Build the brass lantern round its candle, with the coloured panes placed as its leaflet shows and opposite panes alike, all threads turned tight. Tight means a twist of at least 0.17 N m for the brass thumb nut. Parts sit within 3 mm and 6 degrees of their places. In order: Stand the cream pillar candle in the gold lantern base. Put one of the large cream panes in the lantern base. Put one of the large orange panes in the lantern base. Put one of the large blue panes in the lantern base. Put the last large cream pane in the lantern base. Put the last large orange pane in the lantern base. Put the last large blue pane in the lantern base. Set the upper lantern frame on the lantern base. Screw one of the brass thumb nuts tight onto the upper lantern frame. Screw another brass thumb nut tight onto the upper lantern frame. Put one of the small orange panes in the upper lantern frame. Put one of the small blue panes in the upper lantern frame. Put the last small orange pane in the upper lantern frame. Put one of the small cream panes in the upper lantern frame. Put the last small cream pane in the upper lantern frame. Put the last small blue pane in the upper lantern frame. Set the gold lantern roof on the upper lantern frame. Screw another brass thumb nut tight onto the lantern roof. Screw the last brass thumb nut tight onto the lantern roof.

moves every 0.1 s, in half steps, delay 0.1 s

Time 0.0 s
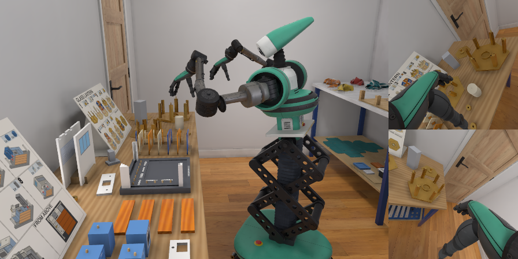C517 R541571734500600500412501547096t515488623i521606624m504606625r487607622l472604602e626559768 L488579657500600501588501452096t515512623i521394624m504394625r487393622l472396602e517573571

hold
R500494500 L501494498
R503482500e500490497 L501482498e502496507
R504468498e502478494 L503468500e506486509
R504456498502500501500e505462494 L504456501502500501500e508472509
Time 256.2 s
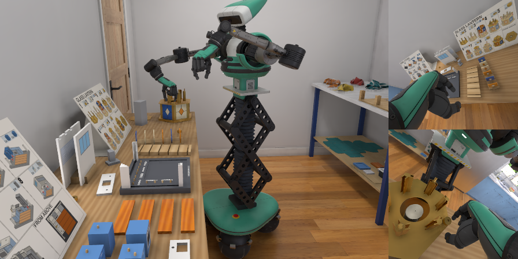C517 R467595700500600499599500485022t515522625i514574627m507543575r490540566l479539559e480537772 L512547588500600500590500544015t515474624i515432625m507457574r490460566l479461560e612530604

hold
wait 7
R509500502
R519500504
R522498507502500501500
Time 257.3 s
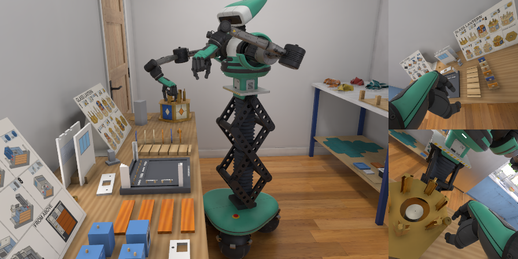C517 R468595700500600500599500485022t515522625i514574627m507543575r490540566l479539559e480537773 L512547588500600500590500544015t515474624i515432625m507457574r490460566l479461560e612530604

R520500507
R512508504
R504516501
R500518500
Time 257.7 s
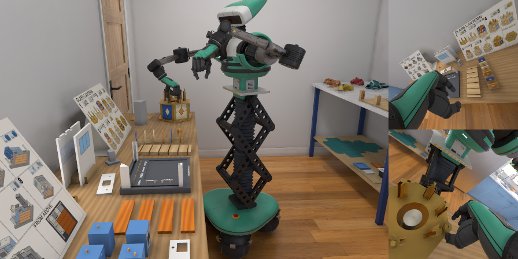C517 R472596701499600500599501485022t515522625i514574627m507543575r490540566l479539559e480538775 L512546589500600500590500544015t515474624i515432625m507457574r490460566l479461560e612530604

R498518499
R500510500
hold
hold
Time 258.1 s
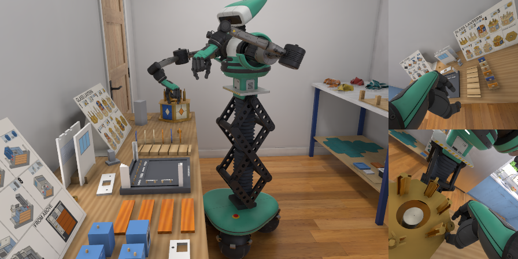C517 R471600701500600500599500485022t515522625i514574627m507543575r490540566l479539559e480540775 L512547588500600500590500544015t515474624i515432625m507457574r490460566l479461560e612530604

R500500500
hold
R500500500500492500500t500502500i500498500e499492492
R500500500500472500500
R500500500500456500500
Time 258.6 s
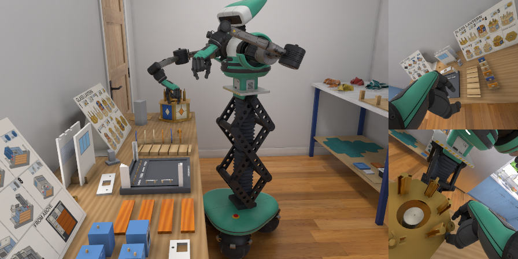C517 R472600701500600500599500487021t515522625i514574627m507543575r490540566l479539559e480539774 L512547589500600500590500544015t515474624i515432625m507457574r490460566l479461560e612530604

R501500498500448500500
R501500498500448500500i500499499
R500500500502448501500
R500500500502456501500e505488464
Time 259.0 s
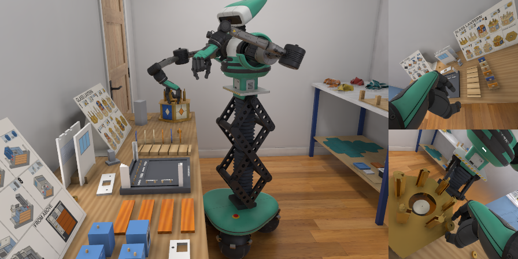C517 R472600701500600499597500523019t515524625i514572627m507543575r490540566l479539559e481539766 L512547588500600500590500544015t515474624i515432625m507457574r490460566l479461560e612530604

hold
R500500500500494500500
hold
hold
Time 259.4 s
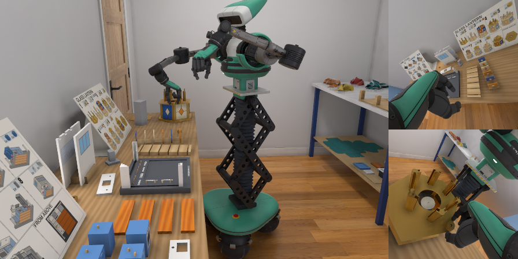C517 R471600700500600500591500542019t515524625i514571626m507544575r490540566l479539559e481537761 L512547588500600500590500544015t515474624i515432625m507457574r490460566l479461560e612530604

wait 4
Ri500499500
Rt500501500i500497500
Rt500505500i500494500
hold
R499500502t500505500i500494501
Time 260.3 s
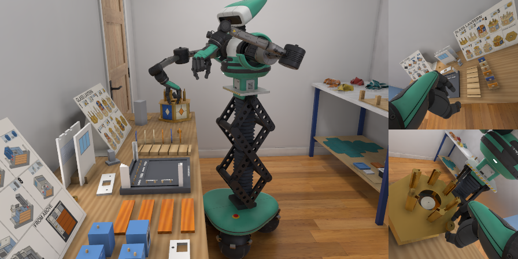C517 R472600700500600500591500542016t515525625i515569626m507544575r490540566l479539559e481537761 L512546588500600500590500544015t515474624i515432625m507457574r490460566l479461560e612530604

Rt500505500i500494501
Rt500500499i500492500
Ri501488499
Rt501509498i502486497m500500499
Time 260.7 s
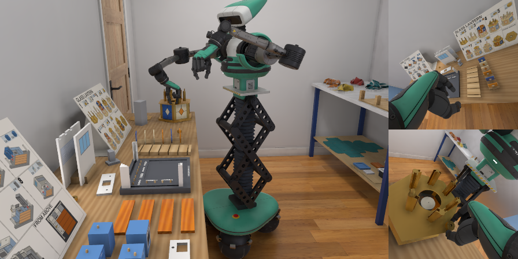C517 R471600701500600500591500542011t515528625i515564628m507544575r490540566l479539559e481537761 L512547588500600500590500544015t515474624i515432625m507457574r490460566l479461560e612530604

Rt502523494i504475491m500500497r500500497l500500498
Rt504534487i507466483l501500497
Rt504536485i507464481m500500497r500500497
Rm500500497r500500497l501501497
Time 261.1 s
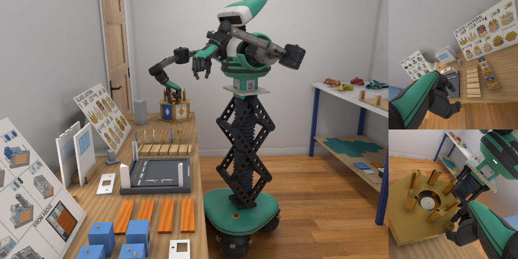C517 R472600701500600500591500542008t515529625i515561627m507544572r490540564l479539558e481537761 L512546588500600500590500544015t515474624i515432625m507457574r490460566l479461560e612530604

Rt503534486i507463482m500500497r500500497
Rt503533486m500500497r500500497l500501498
R499500502502510501500m500500497r500501497l500500498
R499500502500524500500
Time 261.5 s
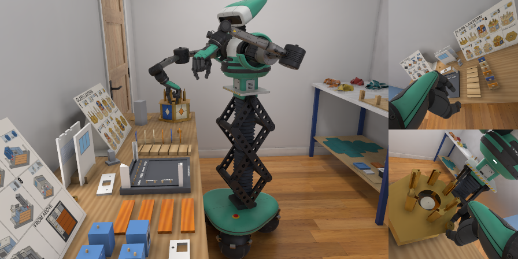C517 R472600700500600500591500542008t516530625i515561627m507544569r490540561l479540555e481537761 L512546588500600500590500544015t515474624i515432625m507457574r490460566l479461560e612530604

R499500502500534500500m500500497r500501497l500501498
R499500502500536500500
R499500502500536500500m500500497r500501498l500501498
R499500502500536500500
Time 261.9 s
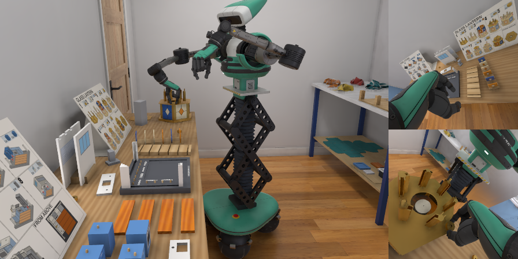C517 R472600701500600501598500521008t512530624i516561627m507544566r490541558l478541552e481538766 L512546589500600500590500544015t515474624i515432625m507457574r490460566l479461560e612530604

R500500500497536500500t509533486m500501498r500501499l500501499e495496534
R500500500497536500500t511533486r500501499
R498500499500528500500
R498500499500514500500t515533486r499501499
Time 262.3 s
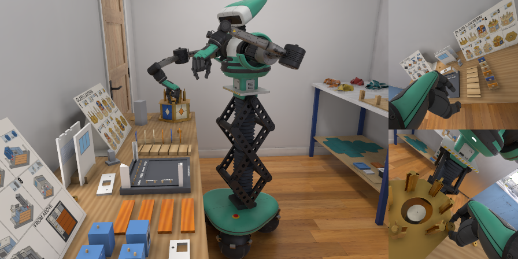C517 R472600701500600500600500494007t508530624i517560627m507545563r490542556l478542551e480538773 L512546589500600500590500544015t515474624i515432625m507457574r490460566l479461560e612530604

hold
Rt517534486
hold
R498500499499508502500t518534485i505465482
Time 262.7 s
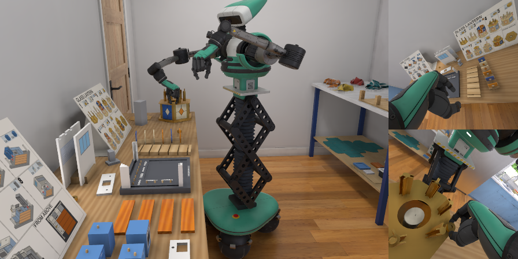C517 R472600701501600501599500488007t507530624i517560627m507545563r489543556l478542551e480539774 L512546589500600500590500544015t515474624i515432625m507457574r490460566l479461560e612530604

R497500500499522502500
R499500502499532502500t519534485
R499500502500534500500
R497500500500534500500t522535485i505466483
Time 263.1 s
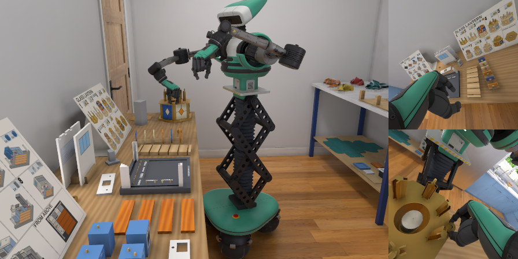C517 R472600701500600501597500475007t506530624i517559627m507545563r489543556l478542551e480539778 L512546588500600500590500544015t515474624i515432625m507457574r490460566l479461560e612530604

R497498500499536502500t524535484
R497498500497528500500
hold
hold
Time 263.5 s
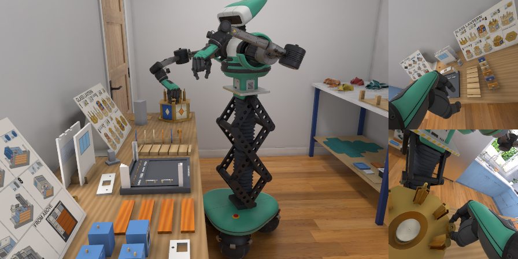C517 R472600701501600501589500455006t505531623i518559627m507545563r489543556l478542551e480540784 L512546588500600500590500544015t515474624i515432625m507457574r490460566l479461560e612530604

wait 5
Rt515527491i503472488
Rt507509498i500491497
Rt500499500i500501500
Rt502498500i500501500
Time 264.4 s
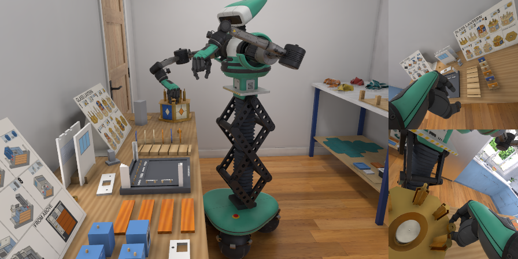C517 R472600701501600500589499454007t503531623i518560627m507545563r489543556l478542551e480540785 L512546589500600500590500544015t515474624i515432625m507457574r490460566l479461560e612530604

Rt502498501i500502500
Rt502498500i500501499
Rt503495500i499505499m500500502r500499501l500499501
Rt506492500i498510498m500499505r500499502
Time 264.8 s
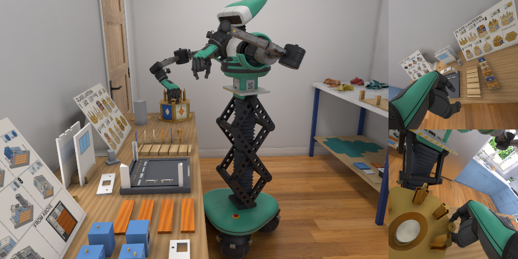C517 R472600701501600500588499453011t505528623i518564627m507545563r489543556l478542551e480540785 L512546589500600500590500544015t515474624i515432625m507457574r490460566l479461560e612530604

R500500500t508494501i498510498m500500506r500500505l501498505
Rt507498501i498505499m499500506r500499504l501499503
Rt504501501i499500500m499500506r500499507l501499506
Rt502502500m500499505
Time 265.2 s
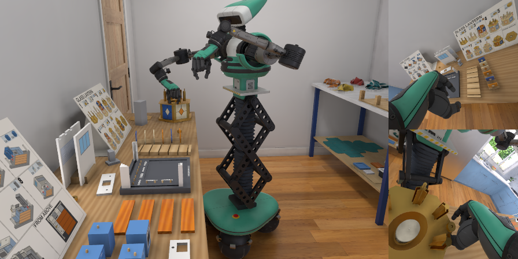C517 R472600701500600500588500453022t513522624i515573625m506544570r490541560l478540555e480540785 L512547588500600500590500544015t515474624i515432625m507457574r490460566l479461560e612530604

Ri500498500m500500502r500499505l501499504
Rt501501500m500500501r500500502l500500502
Rm500500501l500500501
hold
Lt500504501i500495501m499500504
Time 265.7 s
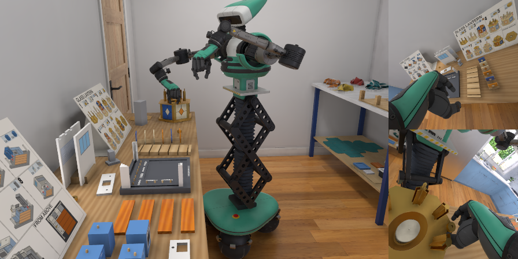C517 R472600701500600500588500453019t514523624i515571625m506544574r490540566l478539559e480540785 L512547588500600500590500544015t515474624i515432625m507457574r490460566l479461560e612530604

Lt500516502i501483502m499495522
Lt500528501i504472501m498472544
Lt500532498i505473499m498449545
Lt500524497i506479497m500449528
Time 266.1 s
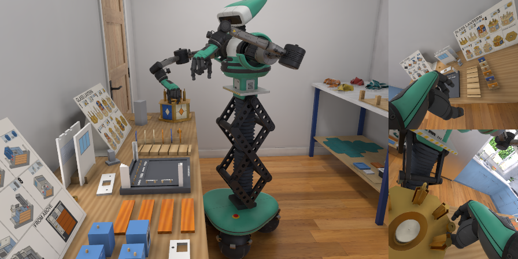C517 R472600701500600500588500453019t514523624i515571625m506543574r490540566l478539559e480540785 L512547588500600500590500544053t515494626i517409627m504444609r490460566l479461560e612530604

Li505489497m503463507
Lm502481500
hold
R500496500 L499502502t500498501i501502500m500504500
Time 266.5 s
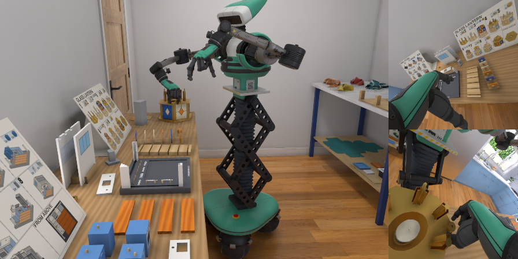C517 R472600701500600500588500453019t514523624i515571625m506543574r490540566l478539559e480540785 L512547588500600500590500544096t515512623i523397625m506395625r490460566l479461560e612530604

R500482500 L492514507500504500500t500492501i501507500m500511500
R500464500e498478503 L482530514500506500500t500489502i501509500m500511500
R500452500 L469552524500510500500t500486501i500507499m500512500
R500442500 L458572533500516500500i500508499m500512500
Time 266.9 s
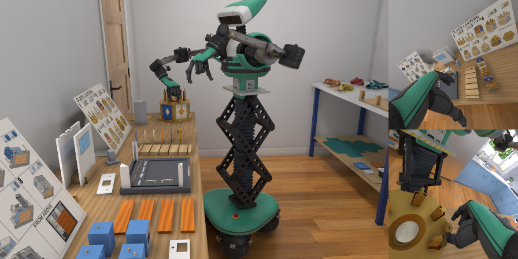C517 R472595701500600500588500453019t515523624i515571625m506543574r490540566l478539559e480538785 L509551591500600500591500541084t515504624i524406626m506405625r490460566l479461560e612530603

R500426500 L450586537500518500500i500510500m500512500
R498408503500502500500 L446592539502518501500t500497498i500511500m500512500
R493400520500514500500e501454528 L444596541500520503500t500492499i500512500m500512500
R488404539500526500500e508456553 L445596544500520503500t500489500i500512500m500512500
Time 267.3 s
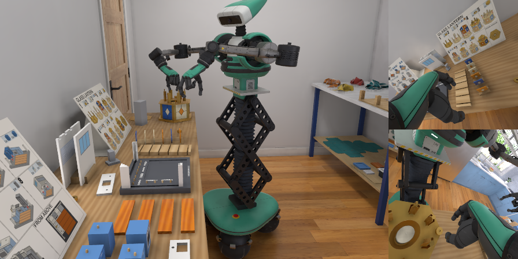C517 R471577702500600500587500451019t515523624i515571625m506543574r490540566l478539559e480532787 L498570599501600501596499529061t515495624i524418626m506420626r490460566l479461560e607529602

R481430563501542498500e519470582 L445596544499520502500t500488500i500512500m500512500
R473460580501556498500e530484600 L448594539499518502500t500489500i500513500m500511500
R466476582500562500500e537492600 L462590531499512502500t500490500i500506500m500506500
R460482577500562500500e543496592 L478584519502508501500t500490500i500506500m500504500
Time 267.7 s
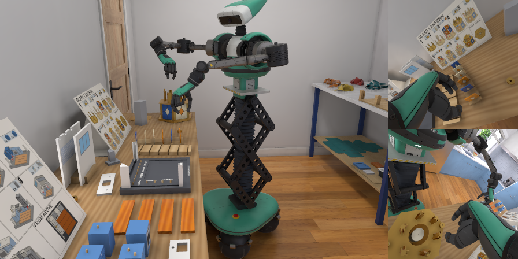C517 R467564716500600500565500424019t515524624i515571625m506543574r490540566l478539559e484525803 L486591607501600500599499515032t515481624i524433626m506435626r490460566l479461560e595528599

R458482576501560498500e546494582 L490564507t500490500
R458478576498560499500e549488574 L497542500t501494499i499506499m500505499l500500499
R461484583500562500500 L503524500499500502500t500499500i500501500m500500499l501500500
R463482587500562500500 Lt500499500i500501500m500500499
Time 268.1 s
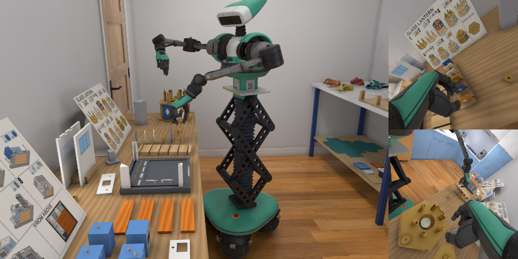C517 R457560732500600500525500403019t515524624i515571625m506543574r490540566l478539559e494523821 L484604609501600501599499512017t515471624i523439625m506439625r490460566l478461559e588529599

R467482590500560500500 Lt501491498i500503499m500503499r500500499l500500499
R471480593500560500500 Lt500499500i500499500m500499501r499500500l500501500
R476480592500560500500 Lt500500501
R481482593500560500500 Lt499503501r500500501l500500501
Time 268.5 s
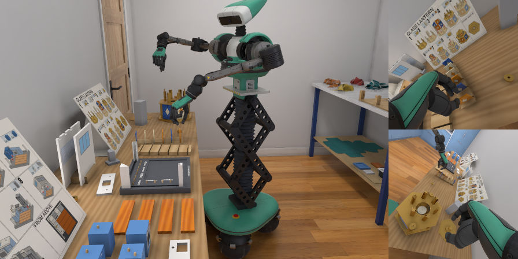C517 R450557752500600499479499402019t515524624i515571625m506543574r490540566l478539559e507524835 L484604609500600500599500512013t516467623i523439625m506439625r490460565l479461559e589530599

R485482594500562500500
R489482592501562498500 L500500500
R495482591501560498500
R497482590500560500500
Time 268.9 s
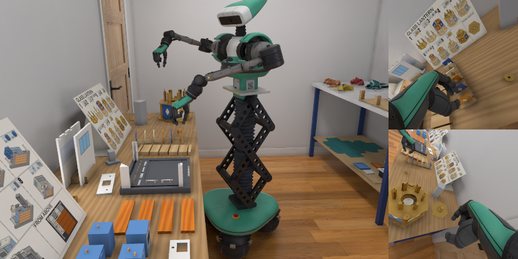C517 R448553772500600499437500422019t515524624i515571625m506543574r490540566l478539559e522526844 L484604609500600500599500512017t515469624i523438625m506437626r490460566l479461560e589530599

R499482589502562501500
R497482585503560500500
R489482579501556498500
R483484572501552498500e511506506
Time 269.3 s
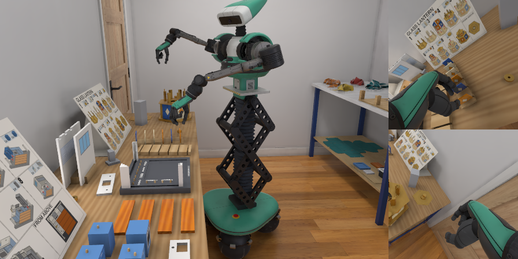C517 R447549791500600499409500458019t515524624i515571625m506543574r490540566l478539559e534527848 L484604609500600500599500512017t515469624i523438625m506437626r490460566l479461560e588530599

R483488557500542500500e503506502
R486492539500528500500e500504500
R494496518501514498500
hold
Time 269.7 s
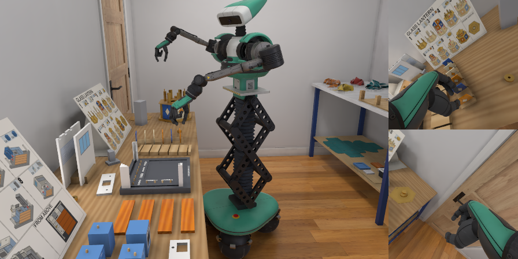C517 R444547803500600499401500484019t515524624i515571625m506543574r490540566l478539559e536528849 L484604609500600500599500512017t515469624i523438625m506437626r490460566l479461560e589530599

R500500500
hold
R500500500
hold
L500506500
L500520500
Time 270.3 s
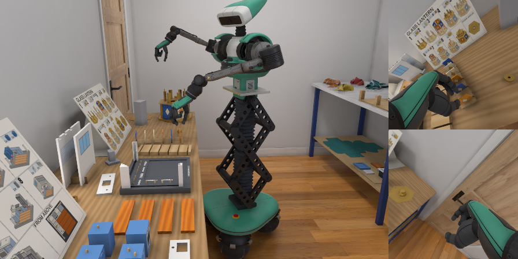C517 R444547803500600500401500485019t515524624i515571625m506543574r490540566l478539559e536528849 L484604609500600500599500512017t515469624i523438625m506437626r490460566l479461560e589530599

L500532500
L500538500
L500538500
L498536499e483498500
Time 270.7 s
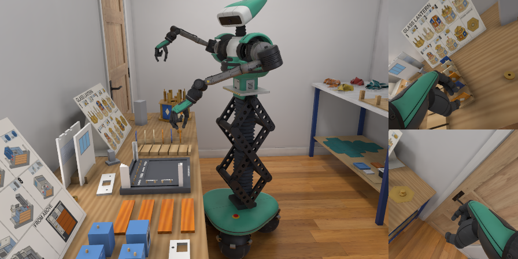C517 R444547803500600500401500484019t515524624i515571625m506543574r490540566l478539559e536528849 L484610609500600500599499512017t515469624i523438625m506437626r490460566l479461560e587531599

L499524502e487498500
L499510502
hold
hold
